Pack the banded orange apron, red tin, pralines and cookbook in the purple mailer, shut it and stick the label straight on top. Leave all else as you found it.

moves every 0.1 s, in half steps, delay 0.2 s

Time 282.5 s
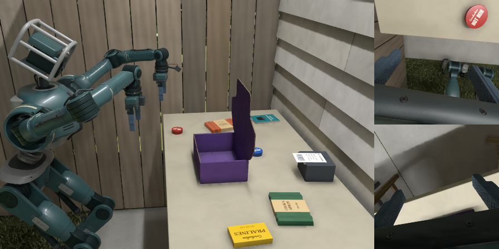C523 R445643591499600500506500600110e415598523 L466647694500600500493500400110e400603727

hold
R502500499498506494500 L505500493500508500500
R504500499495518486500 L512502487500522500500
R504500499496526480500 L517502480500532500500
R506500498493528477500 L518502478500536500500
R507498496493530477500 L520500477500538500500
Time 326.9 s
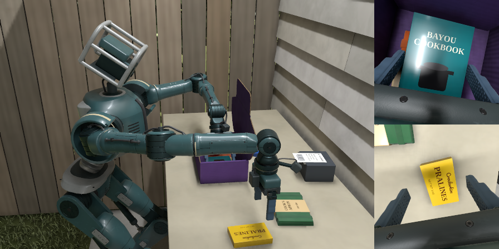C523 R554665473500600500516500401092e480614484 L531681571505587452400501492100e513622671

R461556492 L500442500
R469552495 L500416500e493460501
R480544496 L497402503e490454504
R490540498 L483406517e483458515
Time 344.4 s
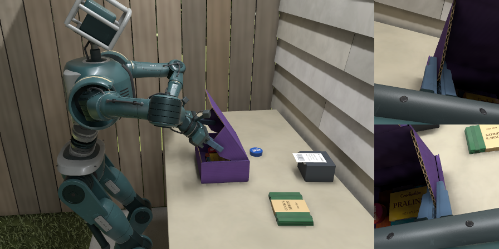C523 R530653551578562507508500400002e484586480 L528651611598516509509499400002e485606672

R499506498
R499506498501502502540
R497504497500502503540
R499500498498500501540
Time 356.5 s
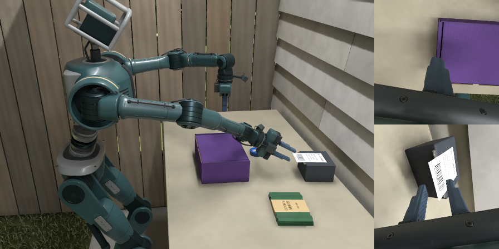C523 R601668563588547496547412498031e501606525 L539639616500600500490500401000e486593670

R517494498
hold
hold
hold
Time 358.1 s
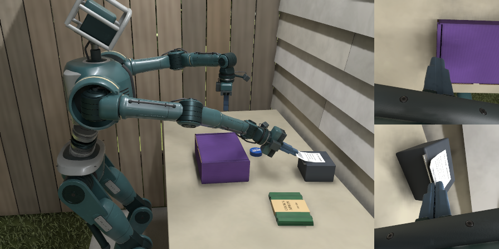C523 R605666563588547495547412498000e501607528 L540638616500600500487500401000e487593668

R421458498 L537476481500536500500
R415464500498498501500 L526488475500536500500
R403474502500496503500 L513500467499536498500
R395484505500496503500e484464455 L505506463500538497500
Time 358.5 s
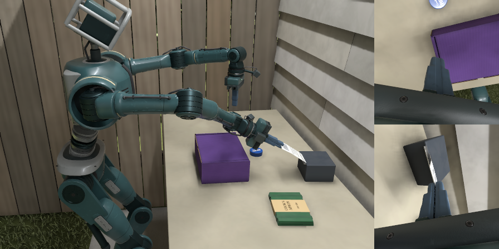C523 R588655563588546496546411498000e500594515 L550631612499600500459499409000e490589657

R390490509500496503500e487470467 L496514459502536499500
R387494511498494504500e488480471 L490520455500536500500
R388494516498494504500e490482480 L486526451500536500500
R391492521500494503500e495486494 L483530448500536500500
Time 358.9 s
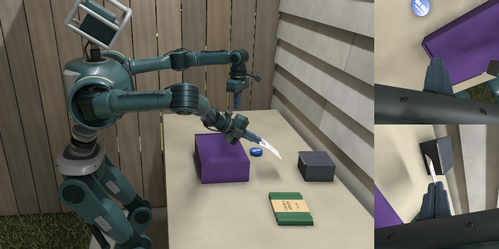C523 R565651565588548499548412499000e497586505 L550633604500600500436500423000e491589649

R392494531500494503500e501490507 L481530448500536500500
R394492540500494503500e507496523 L478532448500536500500
R401492548498494501500e513498542 L478532448500536500500
R408494549498494501500e515500553 L479530449499536498500
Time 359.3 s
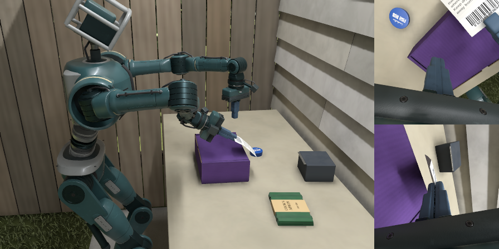C523 R542649570587550504550413502000e496583503 L547639593500600500417500444000e491592644

R428496542 L482528455499532498500
R453498528500498503500 L484524464500524500500
R478500514 L491512478500514500500
R493500504500498500500
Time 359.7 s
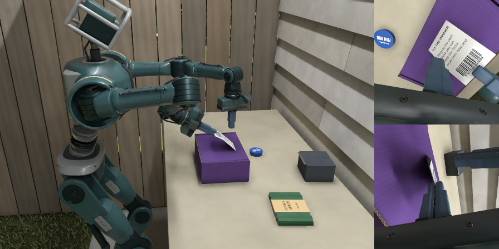C523 R525647579586550506550414504000e498583512 L542646583500600500406500466000e492595639

R498500501
hold
R500504500
R497522500
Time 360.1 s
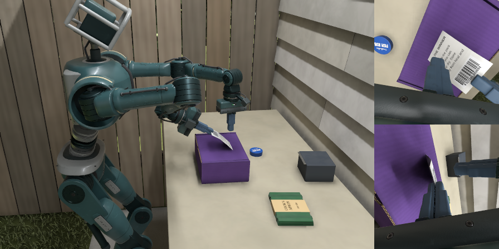C523 R523647580586551507550414504000e499584514 L542646581500600500405500470000e491596637

R492542499 L500504500
R490548498 L498518501
R492542499 L497536503
R492538499 L498546504e503516503
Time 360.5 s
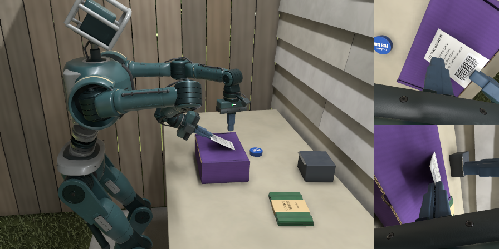C523 R522653580586551507550414504000e500587516 L541647581500600500405500469000e491596638

R494534500 L497548503501500502500
R496522498 L497546503
L498542501
L498532501
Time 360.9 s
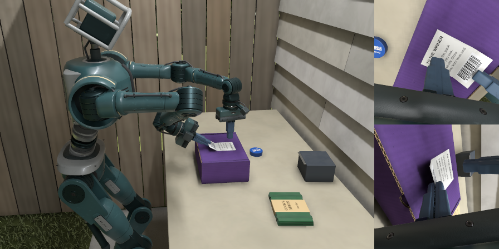C523 R520661580586551507550414504000e501593518 L541657582499600500405499469000e491600638

L498522501
L500518500
L500516500
L499510498
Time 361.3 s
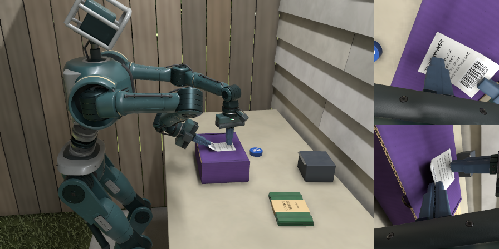C523 R520661580586550507550413504000e501594518 L541663582499600500405500469000e491604639

hold
hold
R499502498500500503510 L500504500
R496500498 L500506500
R479496497 L500508500
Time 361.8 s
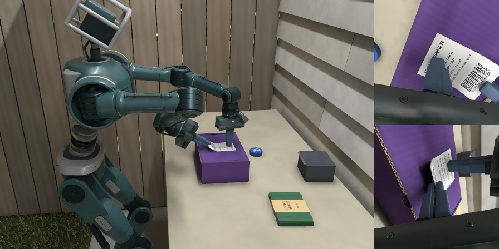C523 R520661580586550507550413504000e501594518 L541664582500600500405500469000e491605638

R457490500 L500506500
R442484513e503498540 L497496500
R436480530e502482575 L490484498
R442478546e497466599 L470482497
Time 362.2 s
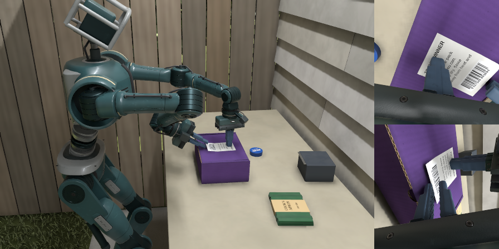C523 R516661580586551507551414504010e501594519 L541664582500600500405500469000e491605638

R453478552499500498500e491462599 L455490497
R469484543e488472574 L458504497
R481490527e490482546 L473510497
R492496512 L486516496
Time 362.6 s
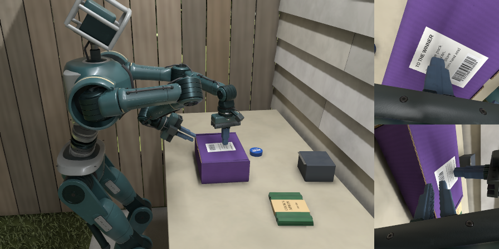C523 R503656588586551508551414504010e500589537 L535662581500600500405500469000e491604643

L494518500
L501514502
L501504502
L498492501
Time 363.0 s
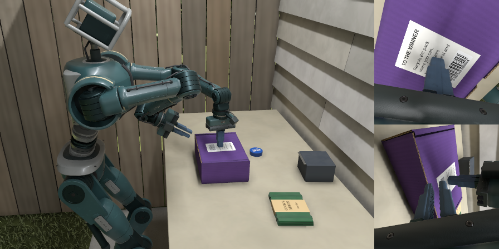C523 R501655592586551507551414504010e499586543 L531665581499600500405500469000e491606645

L492480499e501482507
L473482497
L456492496
L459504496
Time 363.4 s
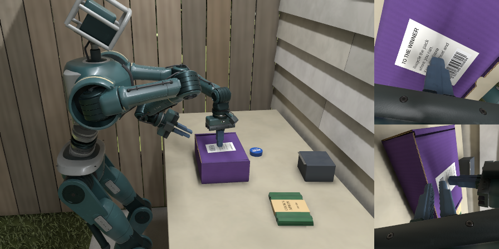C523 R501655592586551508551414504010e499586543 L530663581499600500405499469000e491605645

L473510497
L487516498
L494518500500500500500
L500512500
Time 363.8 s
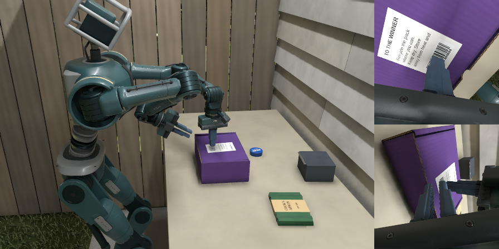C523 R501655592586551508551414505010e499586543 L523663580500600500405500469000e491605649

L500502500
L500488500
L500474500
L500466500
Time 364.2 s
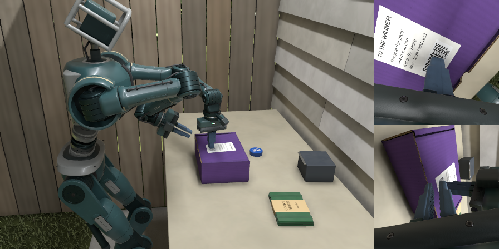C523 R501655592586551508551414504010e499586543 L522666580500600500405500469000e491606649

L500470500
L500482500
hold
hold
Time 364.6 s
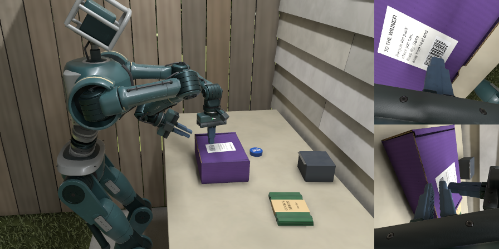C523 R501655592586551508551414504010e499586543 L522660580500600500405500469000e491603649

hold
R507472496500500500540e493456495 L510480496500500500540
R514444495500500500540e488426484 L520456496500500500540
R514440495500500500540e489436475 L526436493500500500540
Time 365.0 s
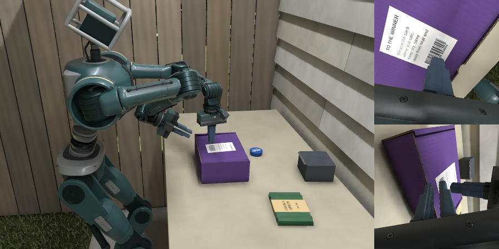C523 R501655592585551508551414505010e499586543 L522659580499600500405500469000e491603649

R512456495500500500537e493462474 L527432492500500500540
R507474496 L523444493500500500540
L516462497500500500535
L507482499
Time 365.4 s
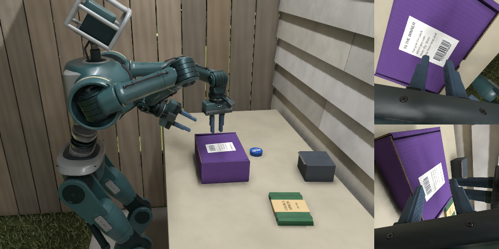C523 R504643591586551508551414505045e497574539 L528645578500600500405500469030e492597645

hold
hold
hold
hold
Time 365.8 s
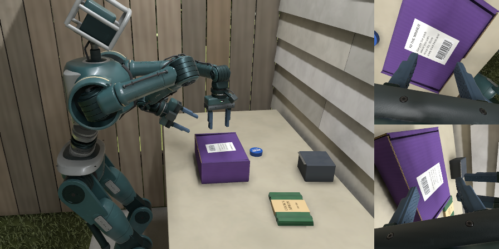C523 R504643591586551508551414505060e497573538 L529642578499600500405500469060e491594643

hold
hold
hold
hold
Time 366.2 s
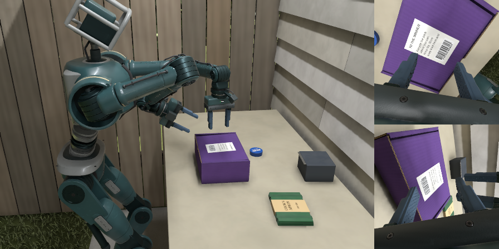C523 R504643591586551508551414505060e497573538 L529642578500600500405500469060e491594643

hold
hold
hold
hold
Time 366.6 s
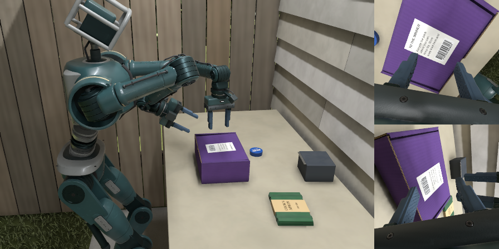C523 R504643591586551508551414505060e497573538 L529642578500600500405500469060e491594643

done
